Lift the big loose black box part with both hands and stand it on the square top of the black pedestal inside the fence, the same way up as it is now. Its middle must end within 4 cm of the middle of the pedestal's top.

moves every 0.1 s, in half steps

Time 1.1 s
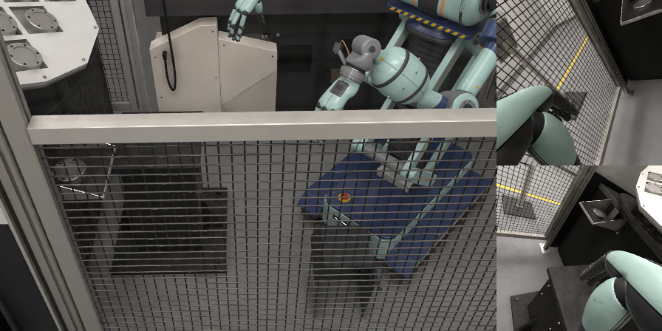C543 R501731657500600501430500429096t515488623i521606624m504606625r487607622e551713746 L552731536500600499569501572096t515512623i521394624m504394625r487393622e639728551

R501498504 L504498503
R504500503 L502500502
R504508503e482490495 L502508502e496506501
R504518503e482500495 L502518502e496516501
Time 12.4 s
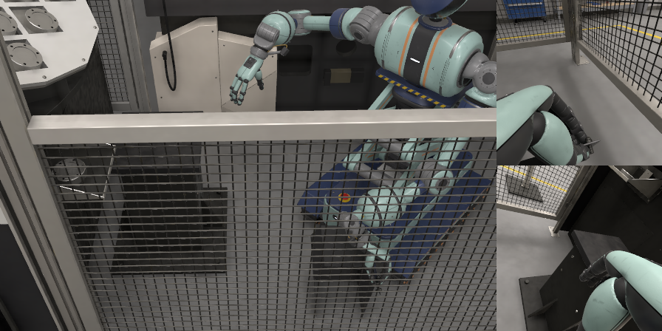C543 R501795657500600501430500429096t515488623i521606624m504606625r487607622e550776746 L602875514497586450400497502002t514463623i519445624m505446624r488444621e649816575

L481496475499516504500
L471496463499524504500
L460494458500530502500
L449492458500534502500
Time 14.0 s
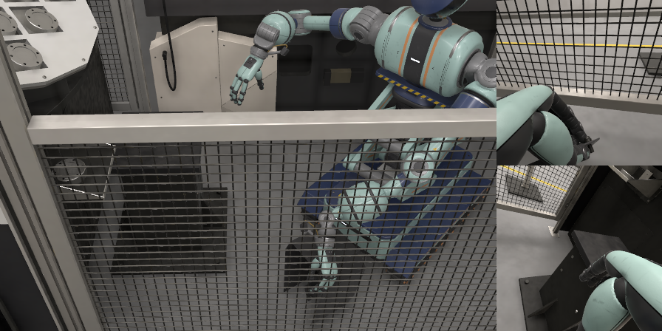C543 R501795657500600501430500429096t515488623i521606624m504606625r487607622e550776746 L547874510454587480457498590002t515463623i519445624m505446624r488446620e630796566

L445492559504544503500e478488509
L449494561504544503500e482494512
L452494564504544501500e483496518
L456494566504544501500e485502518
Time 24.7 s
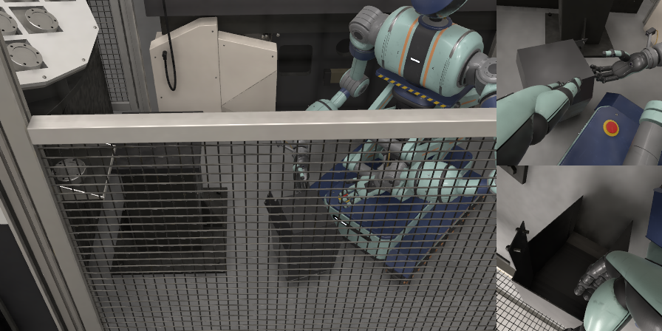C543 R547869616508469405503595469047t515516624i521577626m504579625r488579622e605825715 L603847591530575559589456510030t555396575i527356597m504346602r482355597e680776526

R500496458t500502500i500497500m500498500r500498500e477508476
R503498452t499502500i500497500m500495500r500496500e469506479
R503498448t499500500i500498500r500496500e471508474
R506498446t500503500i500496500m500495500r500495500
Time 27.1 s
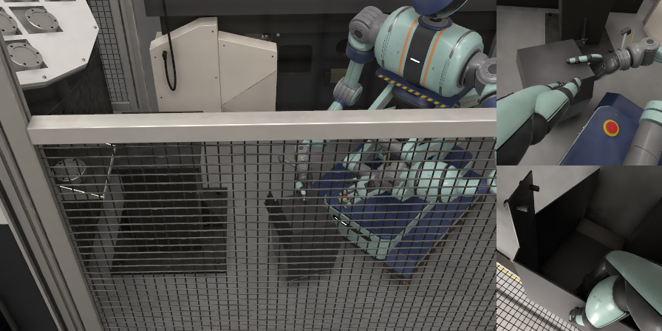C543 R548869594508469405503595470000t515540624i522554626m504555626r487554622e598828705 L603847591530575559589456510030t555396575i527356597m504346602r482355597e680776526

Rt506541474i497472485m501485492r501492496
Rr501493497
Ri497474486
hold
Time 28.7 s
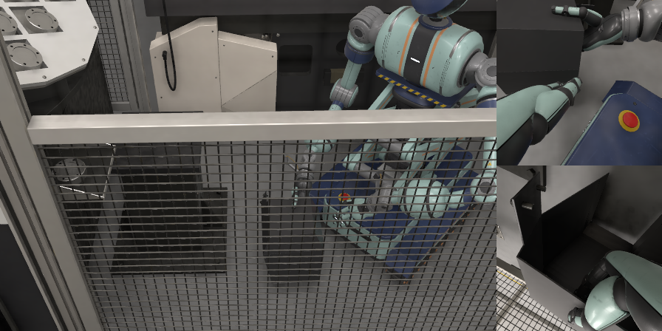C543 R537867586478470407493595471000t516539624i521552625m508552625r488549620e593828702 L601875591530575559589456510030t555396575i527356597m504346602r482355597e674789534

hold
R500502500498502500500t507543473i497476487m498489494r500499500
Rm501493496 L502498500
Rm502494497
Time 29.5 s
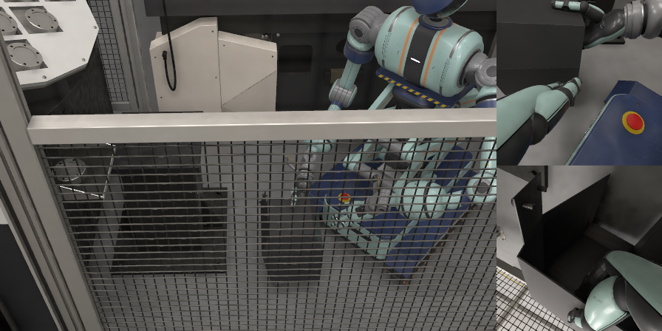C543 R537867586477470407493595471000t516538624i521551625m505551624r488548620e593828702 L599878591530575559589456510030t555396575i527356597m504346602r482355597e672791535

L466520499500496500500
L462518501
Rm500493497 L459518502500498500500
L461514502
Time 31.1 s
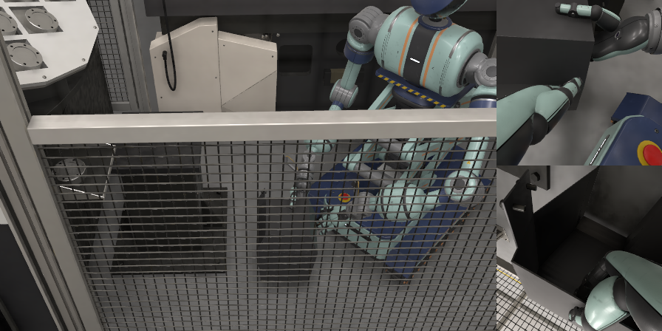C543 R536866586477468408491595469000t516540624i521553626m505554625r487553621e594828702 L584881591530574560588454512028t555396575i525359601m504347602r482355597e659793541

R501434496486500502500 L488434500i505493490
R499420494490500501500 L486420502499500506500i505493490
R497412493 L484414502499500508500i505493489
R499414494492500499500 L486420500499502508500i505493489
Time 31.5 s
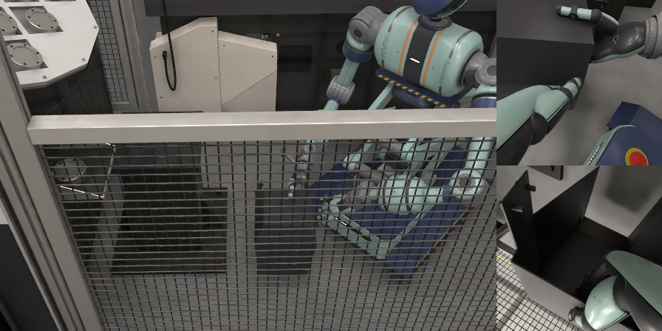C543 R534853586477465409490594466000t516540623i521553626m505554625r487553621e592827706 L582868591529575560588455513029t555396575i526359600m504346601r482355597e660787536

R501420494 L486428500499502508500i506493488m502498498e494468483
R499430494 L486438500499502508500i506493488
R503452496 L490456501i506493487
R507474497494502499500 L494478501499502506500i506492486m502499499
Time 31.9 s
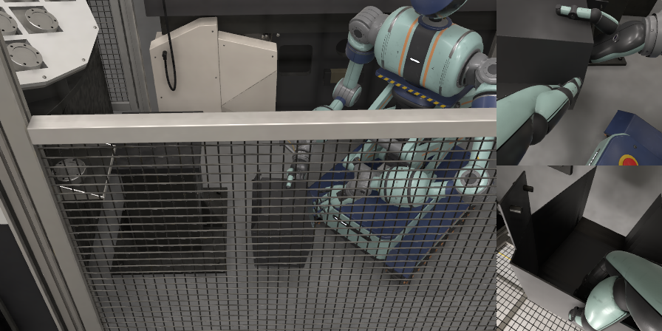C543 R532841586477464410490593466000t516540624i521553626m505554625r487553621e597828704 L581857590528576559589457513030t555396575i526357598m505345600r482355597e660781532

Li506492486
Li506492487
R508488497 L494488501i506490484m500501501
R507470497e482498499 L490472501499502506500i506493490
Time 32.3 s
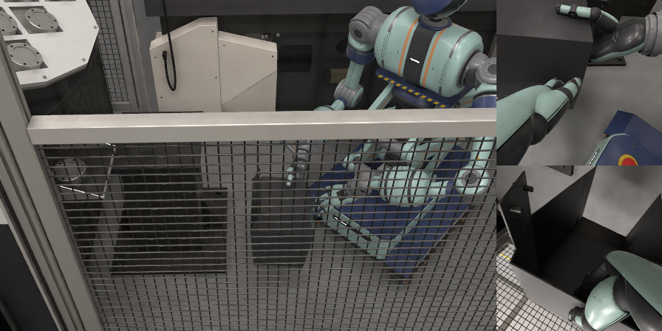C543 R532841586475464410489593466000t516540623i521553626m505554625r487553621e598829703 L581857591528576559589457513031t555396575i527357594m506345600r482355597e660781532

R501448496492500499500e480498499 L486452498499502508500m499502502
R499430496492502499500e494502487 L482434497497502510500m499501501
R495422495494504499500 L482426497496502512500i506493492
R490412497494504499500 L478418497496502512500m499500500
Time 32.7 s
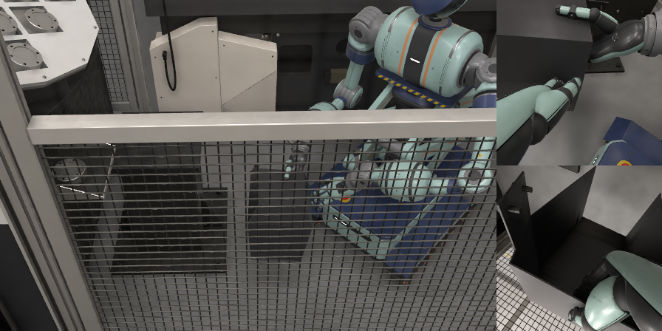C543 R529830586474464410489593466000t516540623i521553626m505554625r487553621e598829701 L578846590525578558591460513029t555396575i527357595m505347602r482355597e660776530

R488402496492506499500t504541475r502492496 L477412495496504514500i506492492
R486396496492506501500 L475408494496504514500
R484392496494508501500e488504446 L475406494498504516500i506492489e492460489
R482392497494508499500e480502443 L472404496498504516500i506493490
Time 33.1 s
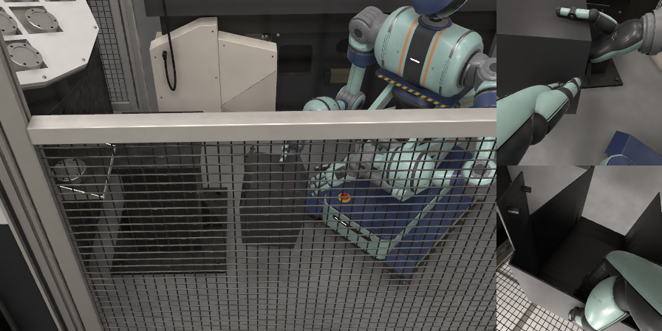C543 R525810586469464412487593467000t516540624i521553626m505554625r488553621e598830692 L574829588521580556594467513030t555396575i527356597m504347602r482355597e660768527

R482392499492510499500m500488495r501493497e475500436 L473404494495504518500i506494491
R480390499492510501500e471496433 L471404494495506518500i506496493
R478390499492510501500e464492430 L471408494495506518500i506494490
R476390501492512501500e456488427 L468410495497506520500i506493489
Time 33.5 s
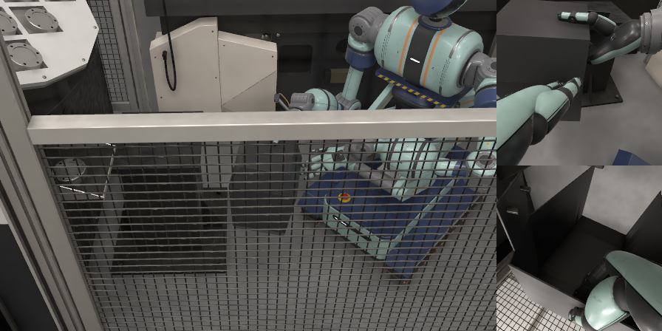C543 R519790586463464414485593468000t516540624i521553626m505555626r489554621e592829680 L568811586513584553597477512029t555396575i527358597m504347602r482355597e659759525

R475392503494512501500e460484415 L468412497497506520500i506492489
R473392504494514501500 L464414497497506522500i506491488
R471392504492514501500 L460414496497506522500
R469396506492514501500 L458418498497508524500i505494491
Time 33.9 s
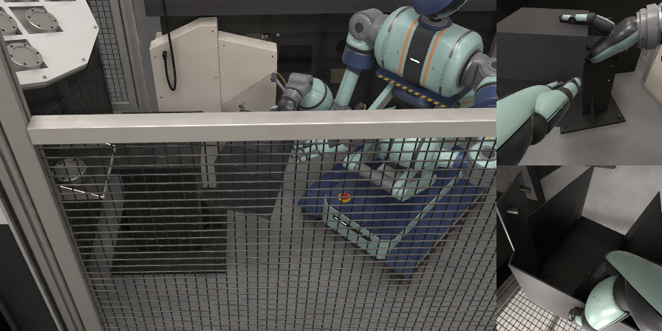C543 R511769587455464418481593469000t516540624i521553626m505555626r489554621e581825664 L560795585504586551599490509031t555396575i527355595m504347602r482355597e657753525

R466400509494514501500e441458435 L454420499497508524500
R464400513494516501500e438452443 L447422502498508526500i506496493
R459402516493518503500e442448441 L443426504498508526500i506495492
R455408520493518503500e450446442 L438434507500508526500i506493491
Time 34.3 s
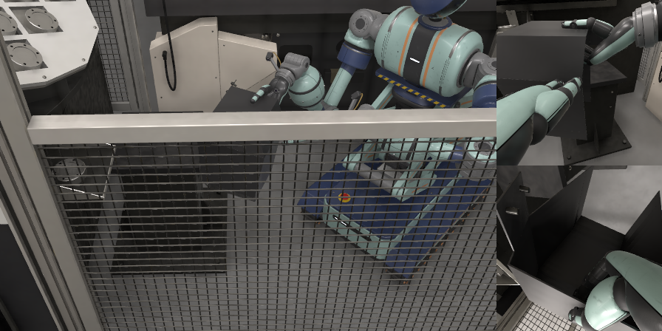C543 R502751590445464424478593471000t516540624i521553626m505555626r489554621e567815652 L549780584492586550600506505030t555396575i527356595m504347602r482355597e652749527

R448412523494518501500e453444449 L432440512500508526500i506493491
R443420528493520503500e455446461 L425446517500508528500i505494492
R439428532495520503500 L418454523500510528500i505497495
R434442537496518501500 L413464530503510525500i505497494
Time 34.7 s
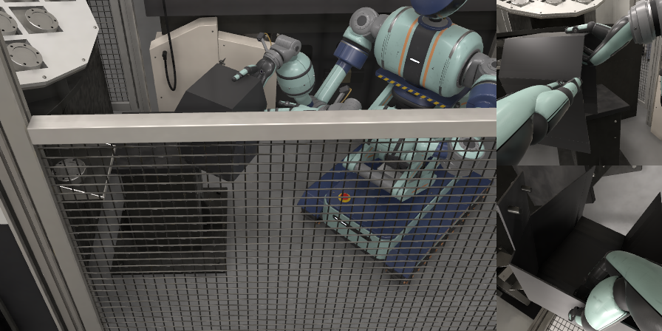C543 R488736596435464433474593475000t516540624i521553626m505555626r489554621e556803644 L533770586479583552597524500031t555396575i527354593m504347602r482355597e642750532

R431450543495516503500 L410472536503508523500i505497495
R429464546495516503500e466474513 L411482544503508521500i505498496e422522564
R428474548495514503500e467480519 L413490546501508518500i504499499
R426486552493510503500e472488524 L414498550500506514500i504500500
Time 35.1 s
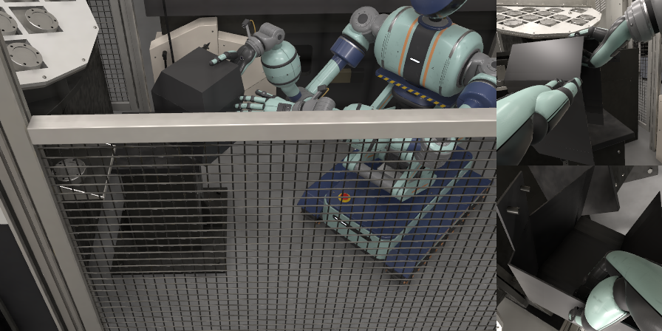C543 R471729606428464441472593478000t516540624i521553626m505555626r489554621e546795646 L513767593471578555593537496031t555396575i528353592m504348603r482355597e627753544

R426494552493508503500e476492527 L415506554501506510500i504501501e420508592
R430502553 L423512558499504508500i503500500e428490593
R436510549495502505500 L433516557m502498498e434482596
R445518543e498506512 L448520551i502501501e442490595
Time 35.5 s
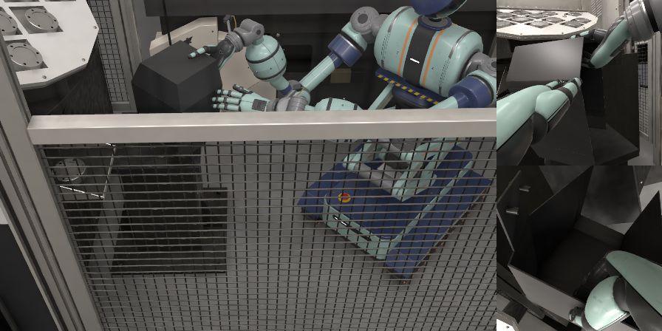C543 R455731617426464444471593479000t516540623i521553626m505555626r489554621e540793654 L495770603469576557591541495031t555396575i528353592m503347603r482355597e613751561

R457522534t504540475m500487493r500493497 L460524543i502503503e452502592
R473526522 L475528531e465510578
R486524514 L489528523i501501502e473514563
R497520506498500502500 L500524514i500501502m503498498
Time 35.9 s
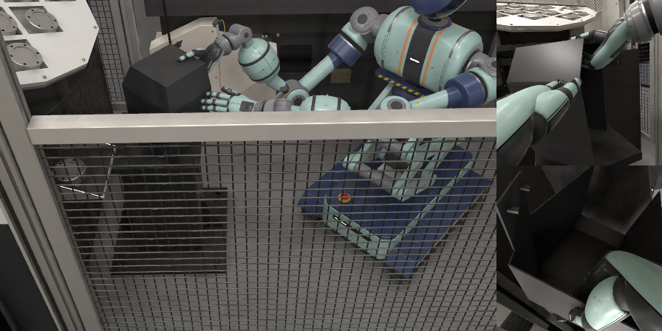C543 R447739623426464444471593479000t516541623i521553626m506555626r488554621e541796657 L487777609469576557591541495030t555396575i529355595m503347603r482355597e606751574

R504514501 L509518509i500502503m503498497
R506510499498500500500 L511514508i500502502m503497497
R506506499500500498500 L511510508
R506500499501500496500e504496486 L511506508i499501500m504498497
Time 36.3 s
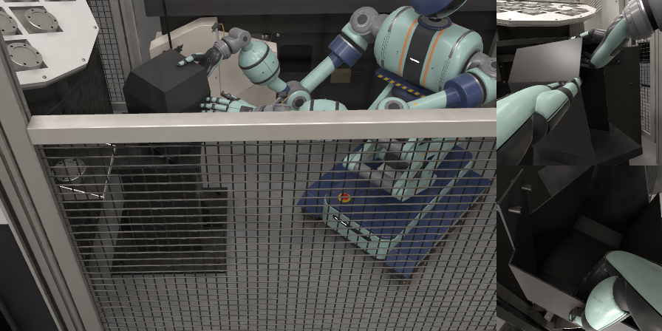C543 R447743624424467444473594481000t515540623i521553626m506554625r488554621e542797657 L487782609468576557591542495030t555396575i528357598m504345601r482355597e606754575

R506502499501500496500e505494480 L511504506i499500499m503498497
R507502497500498498500e505498482 Li499499499m503499498
Lm502501501
hold
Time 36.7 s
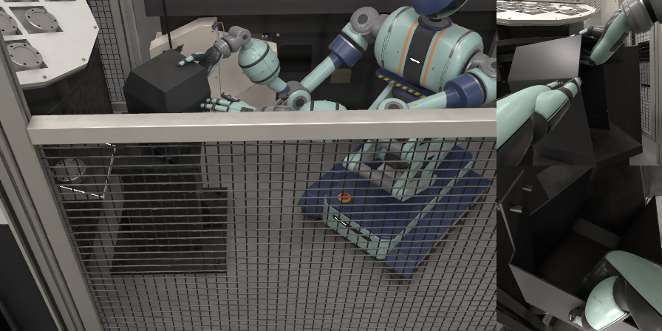C543 R447743623424469443475595482000t515540624i521552626m506554625r488554621e542796655 L487783609468576557591542495032t555396575i527356596m505344598r482355597e606755575

hold
R498502500 L520494501m501502502
R490502501 L533492495m501502503
R481500503 L545490484m499502503
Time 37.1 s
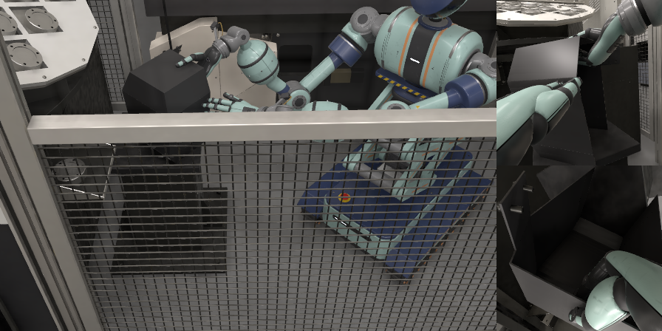C543 R445743623424470443475595482000t515540623i521553626m506554625r488553621e541795655 L489783609469576557591542494031t555396575i527356597m506345600r482355597e608755571

R475496504e494482487 L551488481
R467492507e493474477 L560486476
R462494509e488474484 L566484475m499500500
R460494508 L570482474e548484434
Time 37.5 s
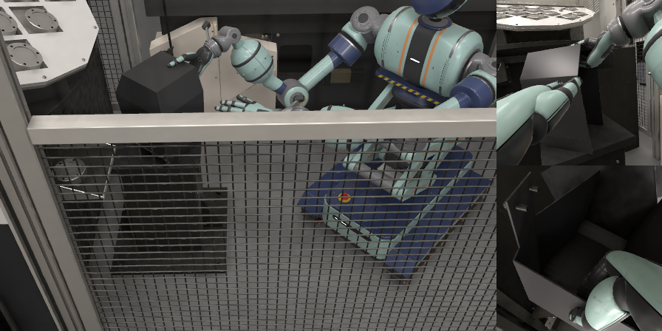C543 R438744624424470442476595482000t515540623i521553626m506554625r488552621e539791653 L501781603468576556591542494030t555396575i527356597m505347602r482355597e617751554

R462492509 L568480477e546484444
R466492509 L559480480e539490457
R475494506 L549482485e529496470
R481496505t506540475i497473485m499488495 L538486489
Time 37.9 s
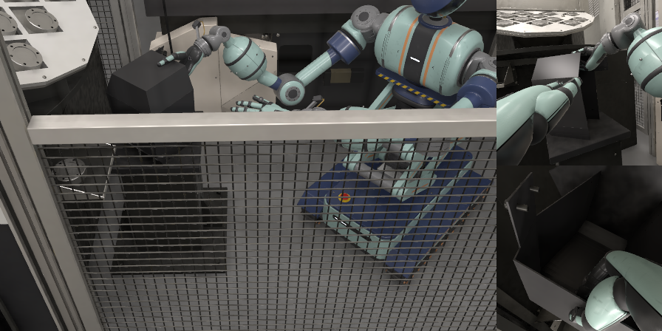C543 R431743626424470442476595482000t515540623i521553626m506554625r488552620e536787654 L513777598468576556591542494030t555396575i527356597m504347602r482355597e627743543

R487496504 L527490494
R493496503m500489495 L516494498
Rm501491496
hold
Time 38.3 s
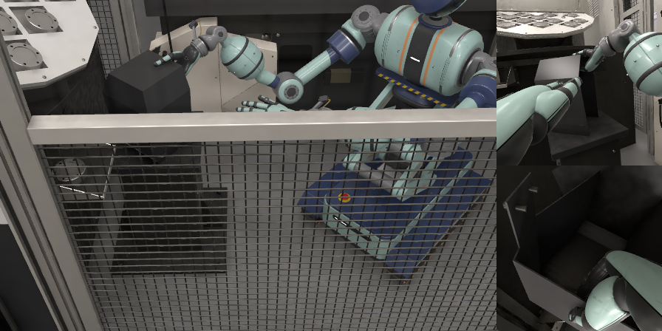C543 R429744626424470443476595482000t516540623i522553626m504554626r488552620e535785655 L516776597469576556591542494030t555396575i527356597m504347602r482355597e630742541

hold
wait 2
R504494503 L505494505
R506492503
hold
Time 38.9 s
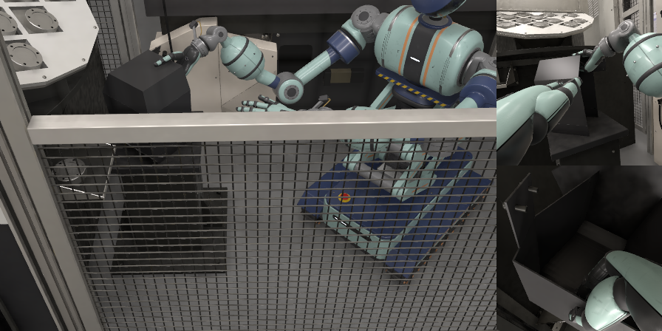C543 R429744626424470443476595482000t515540623i522553626m503554626r488552620e535786655 L516776597469576557591541494030t555396575i527356597m504347602r482355597e630741540

hold
L503496505
hold
R504494503t502522491i498485494m501495498r500498499
Rt500499500i500499500m500499500r500499500
Ri500501500m500501500r500501500
hold
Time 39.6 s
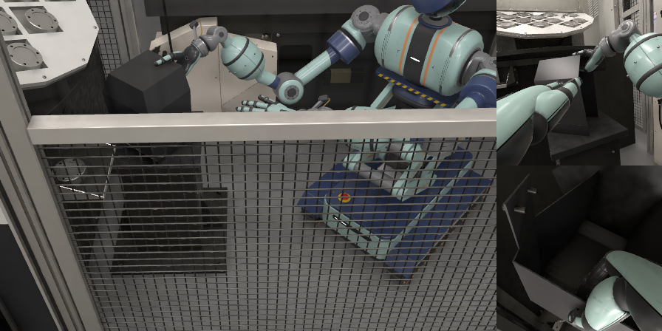C543 R429743626424469443475595482002t515539624i522555627m503555626r488554621e535786655 L516776597469576557591541494030t555396575i527356597m504347602r482355597e629741541

Rt500500499i500500499m500500499r500500499
R502496502500500500500t500499500m500500499r500500499
Rt500495500i500503499m500504499r500504500
Rt500491501i500508499m500508499r500507500
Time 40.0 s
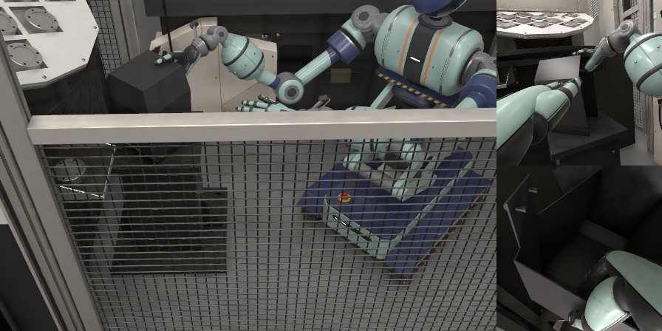C543 R429743626424469443475595482006t515537623i522558626m503558626r487556621e535786655 L516776597469576556591542494030t555396575i527356597m504347602r482355597e629741541

Rt500489501i499512498m501512499r500509500
Rt500489501i499513499m501511500r500512500
Ri500507500m500506500r500510501
Ri500502501r500506501
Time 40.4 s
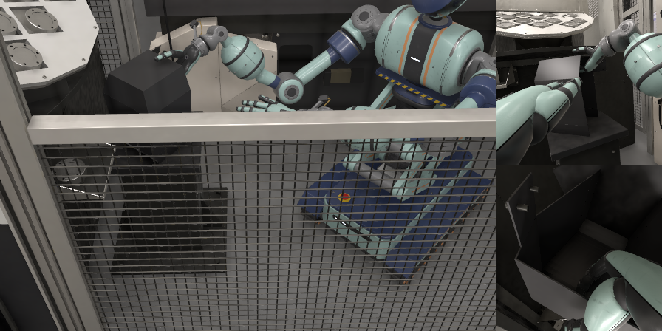C543 R429743626424469443475595482031t515525625i521571625m504571625r487569621e535786655 L516776597469576556591542494030t555396575i527356597m504347602r482355597e629741541

Ri500499501
hold
R509498505t500497500i500502500m500503501r500503500
R520498515t500494500i500506500m500506501r500506500
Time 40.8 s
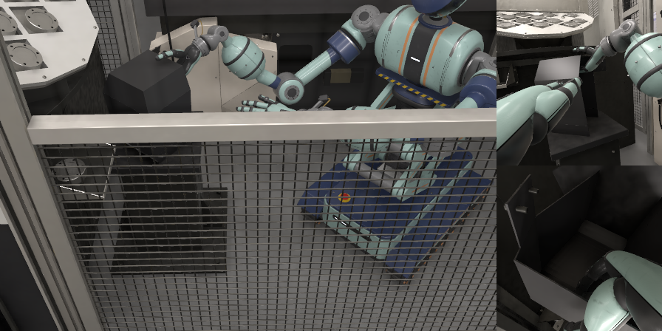C543 R430743627424469443475595482035t515522625i521572626m504572625r487573622e536786655 L516776597469576557591542494030t555396575i527356597m504347602r482355597e629741541

R531498525t500491500i500509500m500509500r500509500
R540498532t500489500i500510500m500510500r500510500
R549498537t500490500i500509500m500509500r500509500
R558498545
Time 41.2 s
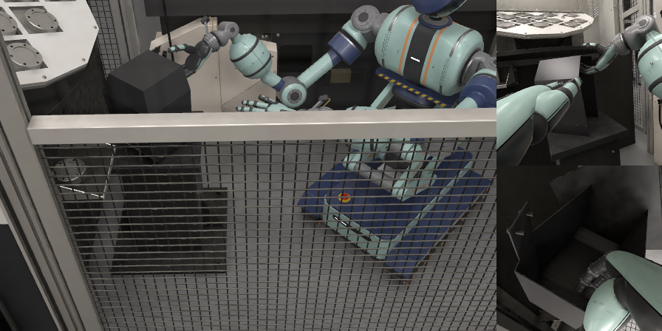C543 R439743634424469443475595482059t515510625i521584626m504584626r487585622e538791656 L516776597469576557591542494030t555396575i527356597m504347602r482355597e629741541

R564496550e518532515
R569492554e516530518
R567484552e512522516
R564474550e505510511
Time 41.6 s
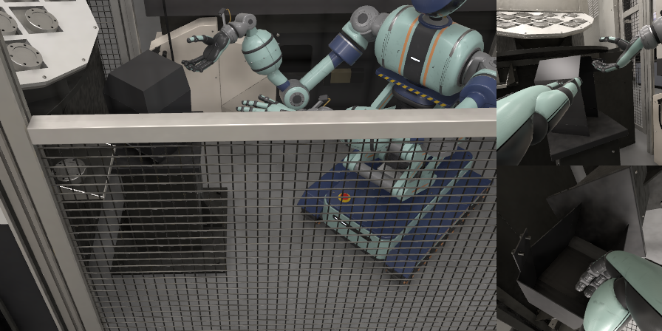C543 R454741644424469443475595482062t515508625i521585626m504585626r487586622e542797660 L516776597469576557591542494030t555396575i527356597m504347602r482355597e629742541

R556468544e497500510
R549470539498500500500e495498509
R542476534
R538484530
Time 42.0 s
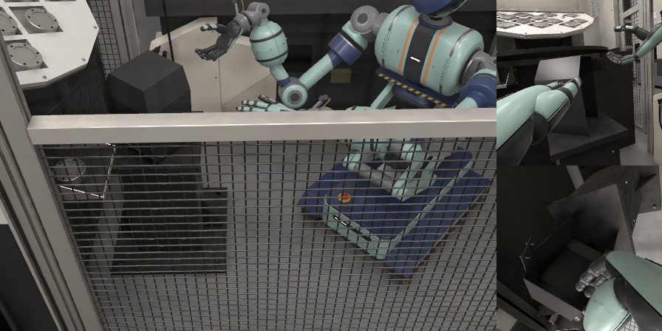C543 R464736652424469443475595481062t515508625i521585626m504585626r487586622e540797662 L516776597469576557591542494030t555396575i527356597m504347602r482355597e629741541

R527490522
R513496510
hold
hold
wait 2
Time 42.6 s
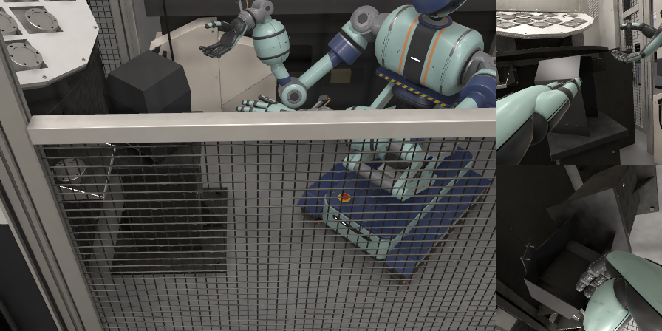C543 R466736654424469443475595481062t515508625i521585626m504585626r487586622e540797663 L516776597469576556591542494030t555396575i527356597m504347602r482355597e629741541

hold
R500500502
hold
hold
hold
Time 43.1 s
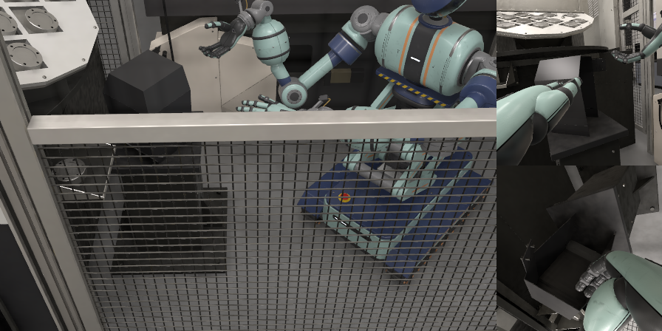C543 R466736654424469443475595481062t515508625i521585626m504585626r487586622e540797663 L516776597469576556591542494030t555396575i527356597m504347602r482355597e629741541

hold
hold
hold
hold
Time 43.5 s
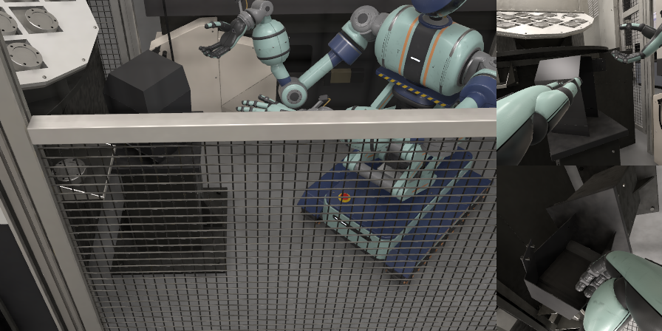C543 R466736654424469443475595481062t515508625i521585626m504585626r487586622e540797663 L516776597469576556591542494030t555396575i527356597m504347602r482355597e629741541

hold
hold
hold
hold
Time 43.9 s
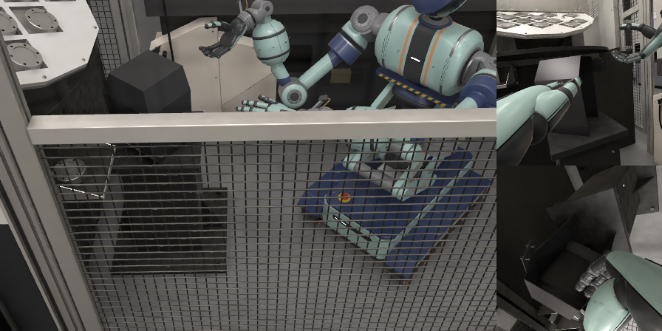C543 R466736654424469443475595481062t515508625i521585626m504585626r487586622e540797663 L516776597469576556591542494030t555396575i527356597m504347602r482355597e629741541

done
